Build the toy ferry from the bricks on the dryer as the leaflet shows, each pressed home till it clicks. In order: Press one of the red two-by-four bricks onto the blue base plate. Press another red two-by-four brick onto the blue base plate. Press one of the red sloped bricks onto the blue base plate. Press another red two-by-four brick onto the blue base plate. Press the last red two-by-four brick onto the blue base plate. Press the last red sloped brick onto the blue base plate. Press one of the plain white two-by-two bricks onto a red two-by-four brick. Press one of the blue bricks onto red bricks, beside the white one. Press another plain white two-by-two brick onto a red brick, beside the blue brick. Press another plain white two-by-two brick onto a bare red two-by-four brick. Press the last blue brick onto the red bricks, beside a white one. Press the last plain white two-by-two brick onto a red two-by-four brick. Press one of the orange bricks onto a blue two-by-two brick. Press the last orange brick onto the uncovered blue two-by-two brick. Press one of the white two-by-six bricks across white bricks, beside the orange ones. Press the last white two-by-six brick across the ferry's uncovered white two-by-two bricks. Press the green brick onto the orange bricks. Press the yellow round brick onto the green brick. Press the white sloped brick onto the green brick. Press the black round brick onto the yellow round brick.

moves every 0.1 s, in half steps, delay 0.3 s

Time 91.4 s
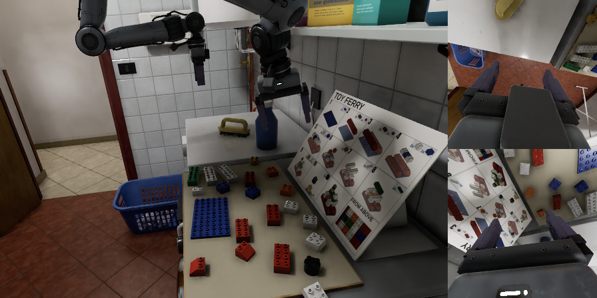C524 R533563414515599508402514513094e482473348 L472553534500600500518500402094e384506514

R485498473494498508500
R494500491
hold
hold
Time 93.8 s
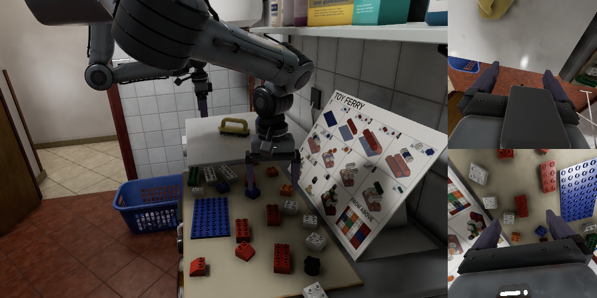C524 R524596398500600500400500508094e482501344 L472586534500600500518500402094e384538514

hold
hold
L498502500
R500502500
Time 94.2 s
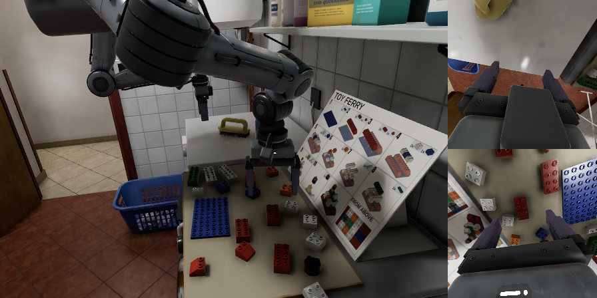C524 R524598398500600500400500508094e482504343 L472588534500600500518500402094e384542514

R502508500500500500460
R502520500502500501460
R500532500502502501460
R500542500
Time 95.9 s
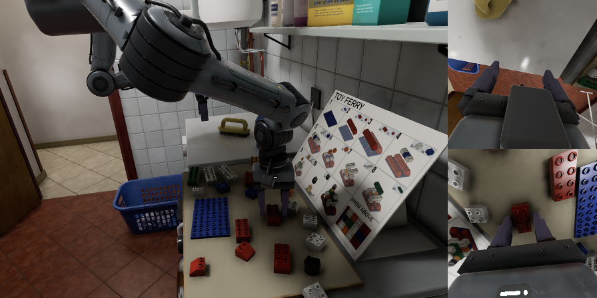C524 R524614399500600501400500509045e481510348 L472588534500600500518500402094e384542514

R500500500500500500460
R500502500500500500460
R500500500500498500460
R500500500
R500500500500500500460
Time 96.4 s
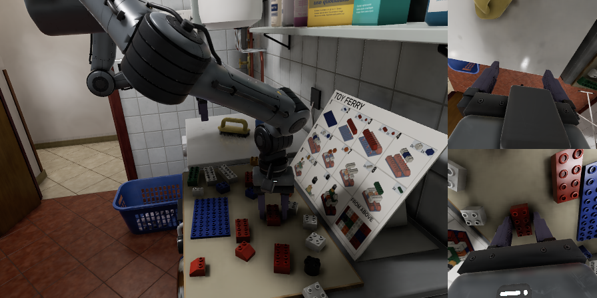C524 R524616398500600500400500509045e481511349 L472588534500600500518500402094e384542514

R500500500500502500469
hold
hold
hold
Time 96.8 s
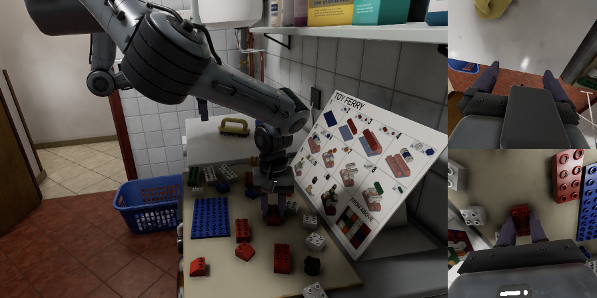C524 R524616398500600500400500509030e481511349 L472588534500600500518500402094e384542514

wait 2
R493482504
R482466509
R459466519500496500500
R436476531500494502500
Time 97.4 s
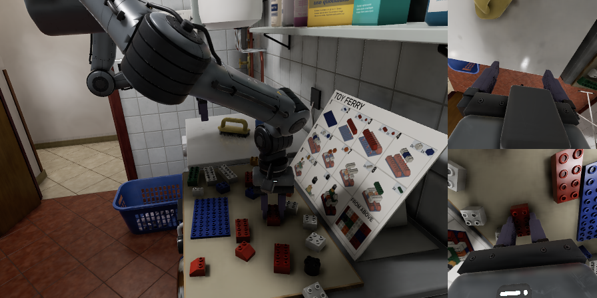C524 R524615398500600500400500509030e481511349 L472588534500600500518500402094e384542514

R417488540500492502500
R410496544500490500500
R414502543500490500500
R423508538500490500500
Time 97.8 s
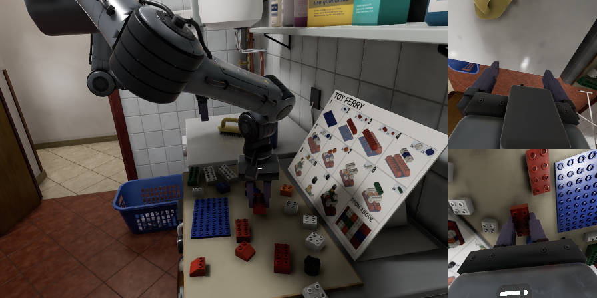C524 R513609404500600501400500506030e479509345 L472588534500600500518500402094e384542514

R440512530500492500500
R458512521500494502500
R478508512
R495502503
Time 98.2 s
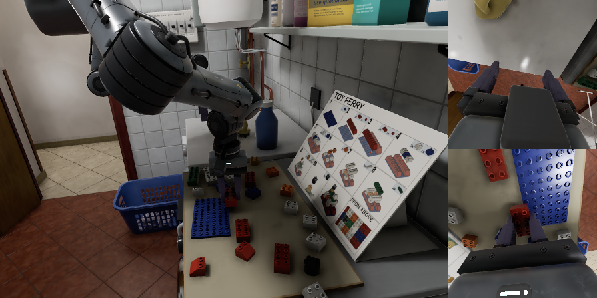C524 R496610413500600500400500499030e475513345 L472588534500600500518500402094e384542514

hold
hold
R500508500
R500514498
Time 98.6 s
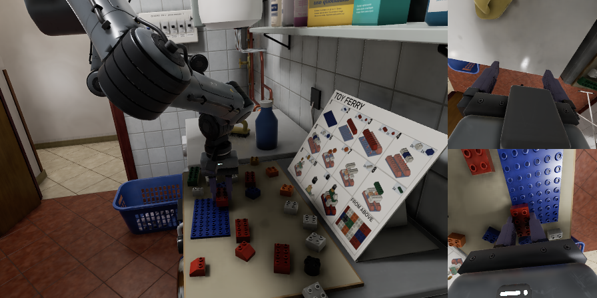C524 R491611415499600501400499497030e474515347 L472588534500600500518500402094e384542514

R500514498
R500508500
R500504500
R500504500500500498500
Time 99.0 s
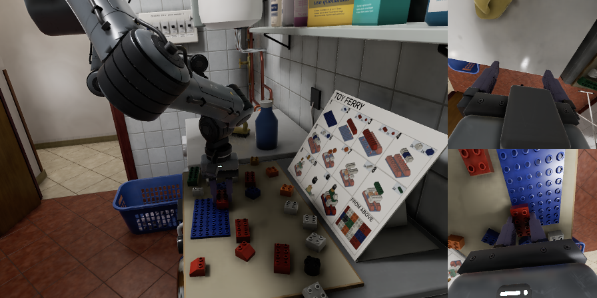C524 R491613415499600501400499497030e473515347 L472588534500600500518500402094e384542514

hold
R500502500500500500500
hold
hold
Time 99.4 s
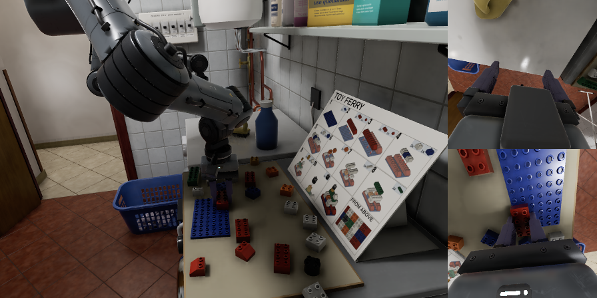C524 R491613415500600500400500497030e473516347 L472588534500600500518500402094e384542514

R500514500
R500526500
R500526500
R500524500
R500526500
hold
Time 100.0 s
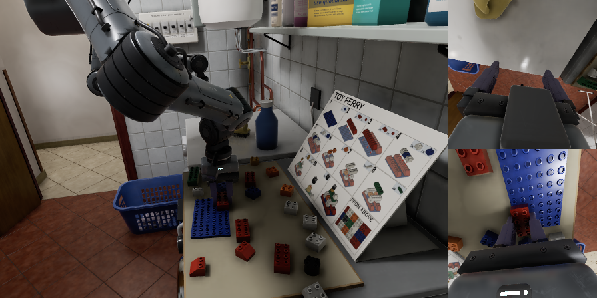C524 R491614415500600501400500496030e473516347 L472588533500600500518500402094e384542514

hold
R500512500
R500502500498500500510
R500500500500500500509
hold
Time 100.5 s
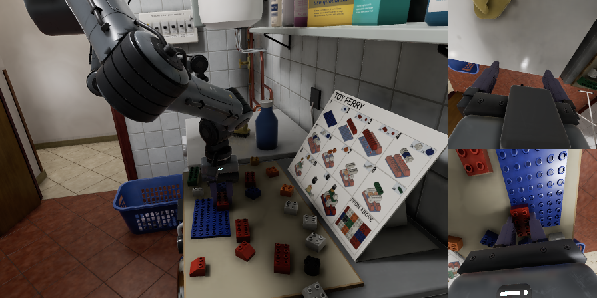C524 R491614415500600501400500496030e473516347 L472589533500600500518500402094e384542514

R500498500
hold
hold
hold
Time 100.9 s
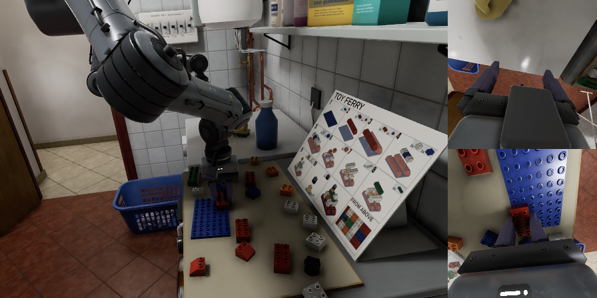C524 R491614415500600501400500496038e473516347 L472588534500600500518500402094e384542514

hold
R500476500e512488497
R503452503498500500506
R515456517500502500500
R526474539500504500500
R537488557500504500500
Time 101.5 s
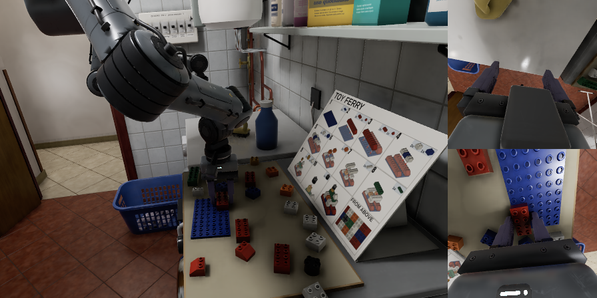C524 R491612415500600501400500496039e474515346 L472588534500600500518500402094e384542514

R547494571500506500500e546514569
R550502574500506500500e554504575
R549506572500506500500e553498577
R546510567500506500500e546494573
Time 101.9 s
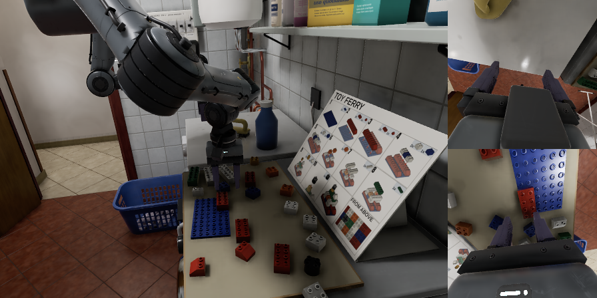C524 R497605422500600501400500498045e479516353 L472588534500600500518500402094e384542514

R542514559500504500500e532498568
R532516545500504500500
R521516532500504500500
R510512516
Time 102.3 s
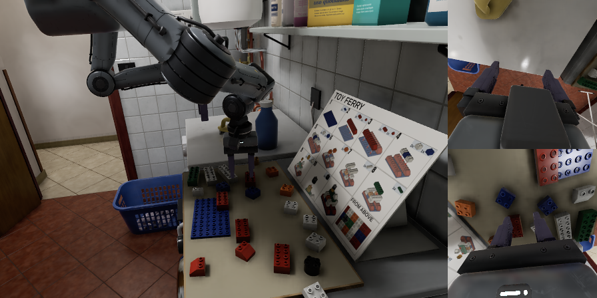C524 R509607439500600500400500504045e492516372 L472588534500600500518500402094e384542514

hold
hold
R500500500
R500502500
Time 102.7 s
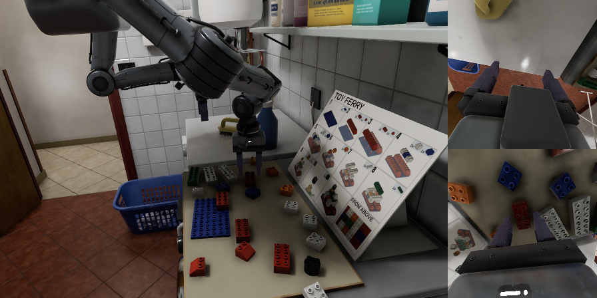C524 R513609445500600500400500506045e493517378 L472588534500600500518500402094e384542514

R500514500
R500528500
R498530500
R498522500
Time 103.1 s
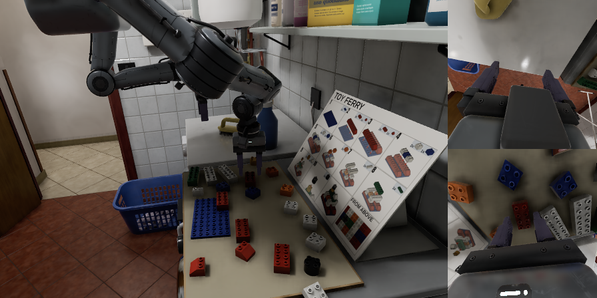C524 R513610445500600500400500506045e493517378 L472588534500600500518500402094e384542514

R500512500
hold
hold
R500500500500500500460
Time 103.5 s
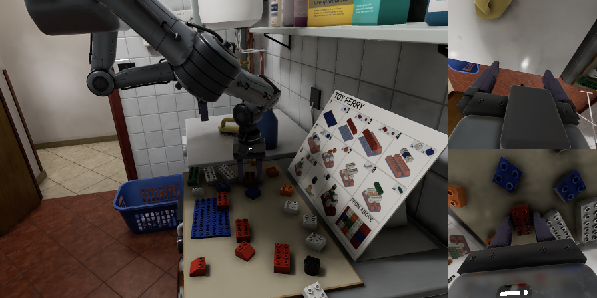C524 R513615445500600500400500506045e492518379 L472588534500600500518500402094e384542514

R500500500500500500460
R500500500500500500460
hold
hold
R500500500500500500468
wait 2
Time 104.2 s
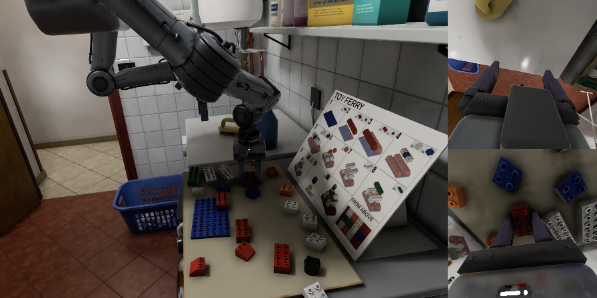C524 R513616445500600500400500506032e492519379 L472588534500600500518500402094e384542514

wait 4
R500480498
R496462491
R488458468500498500500
R478462446
R469470427500496500500
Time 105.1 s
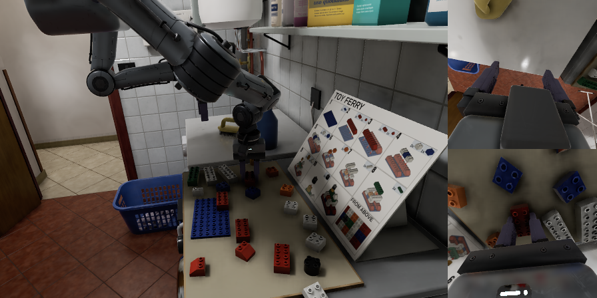C524 R513614445500600500400500506030e492518378 L472588534500600500518500402094e384542514

R465480420500496500500
R464490416500496502500
R464496414499496502500
R464498414500496500500
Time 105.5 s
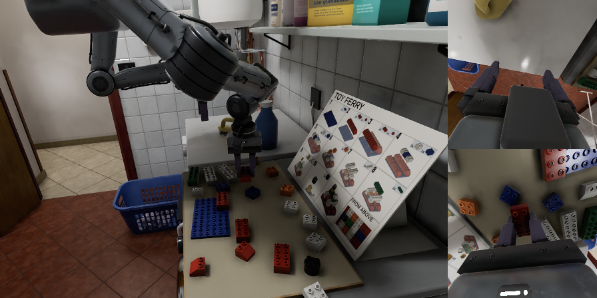C524 R507605432500600501400500503030e488513361 L472588534500600500518500402094e384542514

R464504416500496500500
R465508420500494500500
R469510429
R475512444500496500500
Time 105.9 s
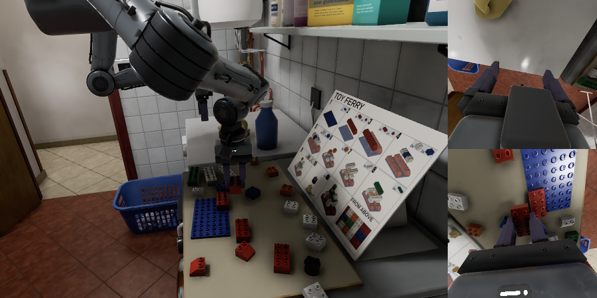C524 R500604416500600500400500501030e482509348 L472588534500600500518500402094e384542514

R484512461
R491506482
R497502495
hold
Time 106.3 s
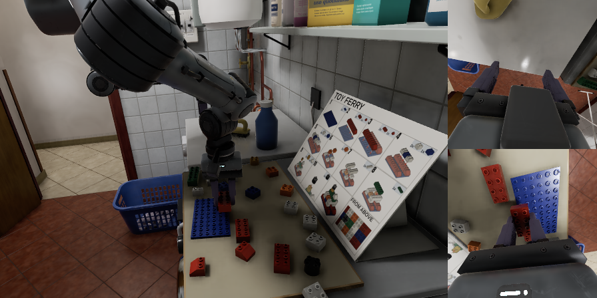C524 R493606400500600500400500497030e473502335 L472588534500600500518500402094e384542514

hold
R502500500
hold
R502500500
hold
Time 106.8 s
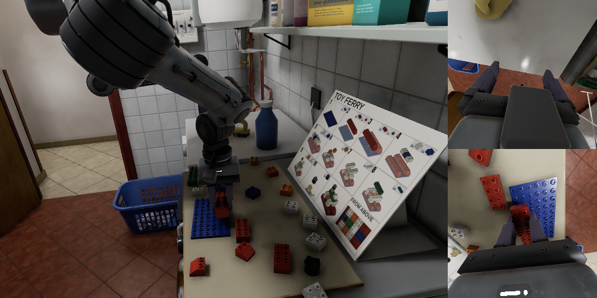C524 R492607398500600500400500497030e472502335 L472588534500600500518500402094e384542514

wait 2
R500510500
R500520500e506506507
R499522502
R501518504
R499514502
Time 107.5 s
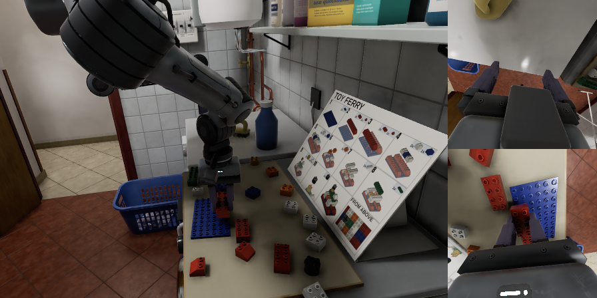C524 R492609398500600500400500497030e473502335 L472588534500600500518500402094e384542514

R498512500
R500510500
R500508500
hold
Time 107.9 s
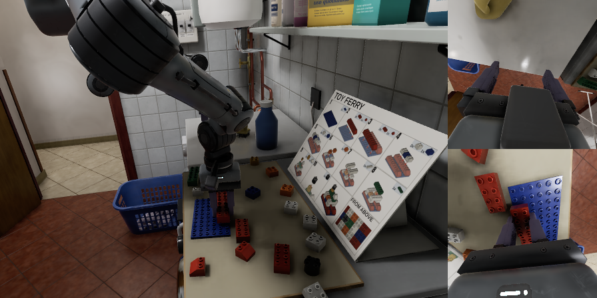C524 R492612399500600500400500497030e473504336 L472588534500600500518500402094e384542514

hold
R500516500
R500526500
R500526500
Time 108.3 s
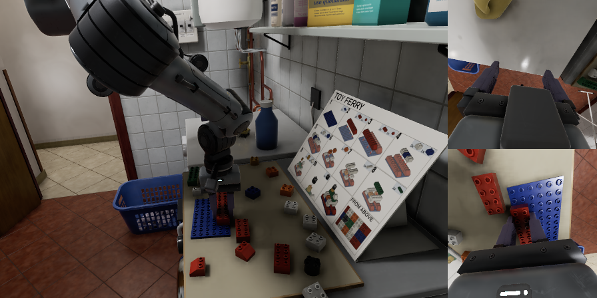C524 R492613399500600500400500497030e473504337 L472588534500600500518500402094e384542514

hold
R500512500
R500502500500500500510
R500500500500500500509
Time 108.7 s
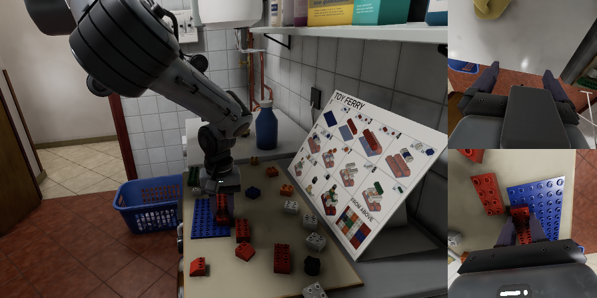C524 R492614399500600501400500497030e473505337 L472589533500600500518500402094e384542514

hold
hold
hold
hold
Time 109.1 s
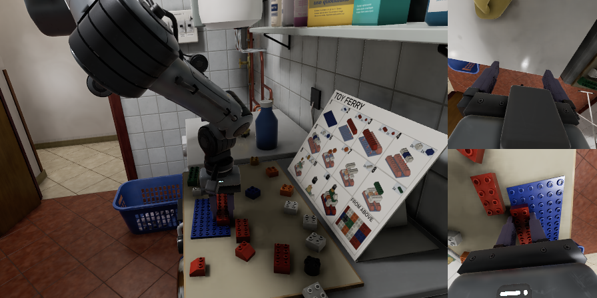C524 R492614399500600501400500497031e473505337 L472588534500600500518500402094e384542514

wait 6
R500474500
R501450496500498500500
R513454472500480500500
R523474445500460500500
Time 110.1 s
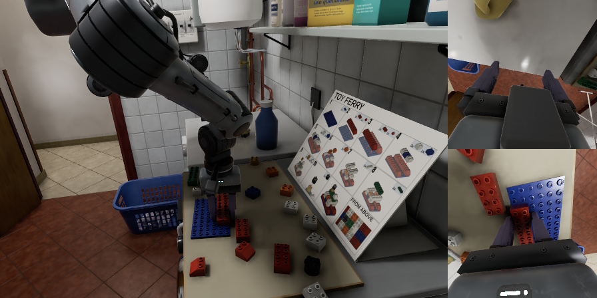C524 R492614399499600500400499497039e473505337 L472588534500600500518500402094e384542514

R532490422500444500500
R535502411500436500500
R535510412500434500500
R534514423500434500500
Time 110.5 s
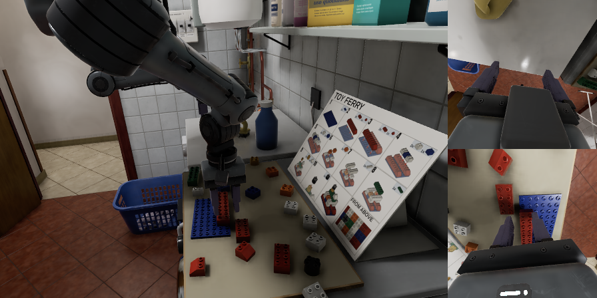C524 R495605391500600500403500476039e472498332 L472588534500600500518500402094e384542514

R526516442500444500500
R516516459500458500500
R507512480500476500500
R504506493500490500500
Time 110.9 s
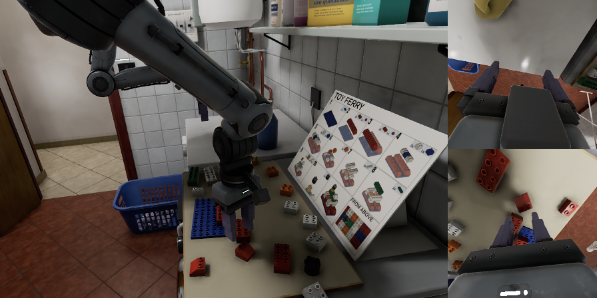C524 R503608371499600500428500430039e468490326 L472588534500600500518500402094e384542514

hold
R500500500
hold
hold
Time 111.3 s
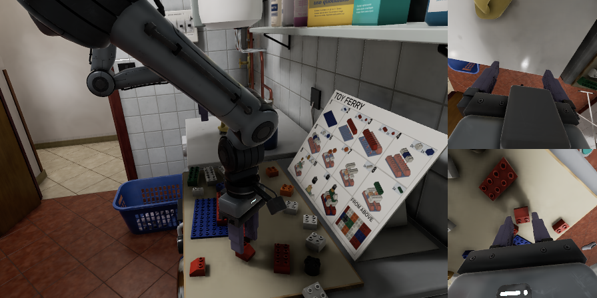C524 R504610368499600500437500422039e468490326 L472588534500600500518500402094e384542514

R500516500
R500530500
R498530500
R500520500
R502512500
hold
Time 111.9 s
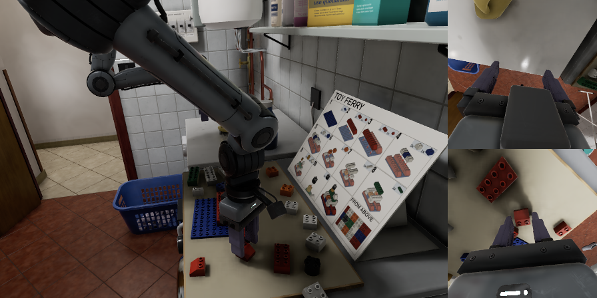C524 R504613368499600500437500423039e469492327 L472588534500600500518500402094e384542514

hold
R500498500500500498461
hold
hold
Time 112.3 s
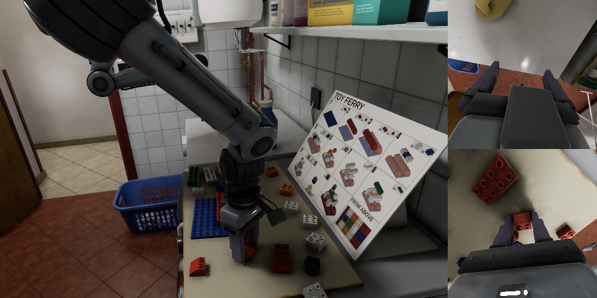C524 R504616368499600500437500423039e469493328 L472588534500600500518500402094e384542514

hold
hold
hold
hold
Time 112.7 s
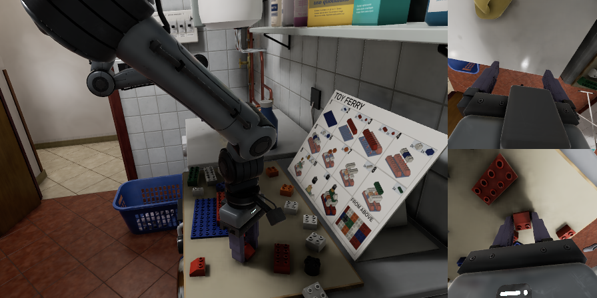C524 R504616368500600500437500423039e469493328 L472588534500600500518500402094e384542514

hold
R500478500
R499456502500502500500
R492456510500520502500e499472488
R485470522500540502500
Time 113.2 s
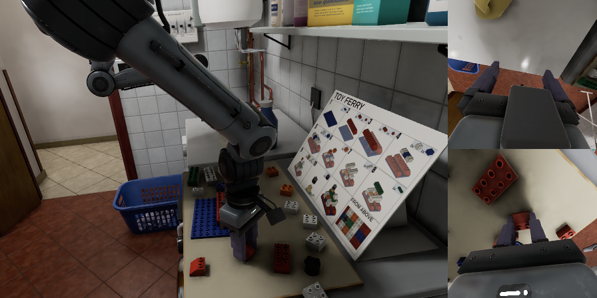C524 R504616368500600500437500423030e469493328 L472588534500600500518500402094e384542514

R472482542500554500500
R462490553500564500500
R461496556500568500500
R466500552500566500500
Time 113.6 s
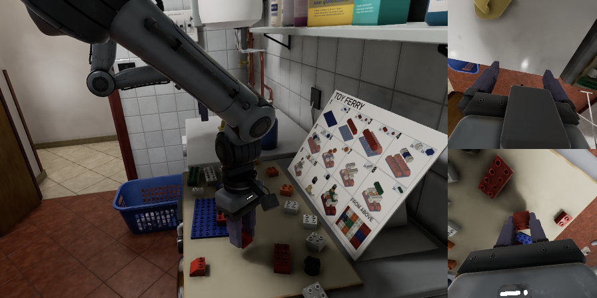C524 R503607371500600500426500433030e468489326 L472588534500600500518500402094e384542514

R474504542500556500500
R480508528500544502500
R489506515500526502500
hold
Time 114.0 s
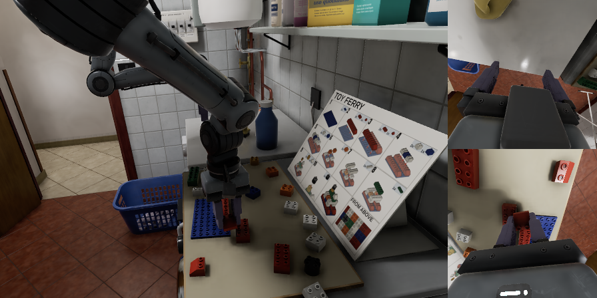C524 R495606382500600500403500476030e468492327 L472588534500600500518500402094e384542514

hold
hold
R502510500
R502520500
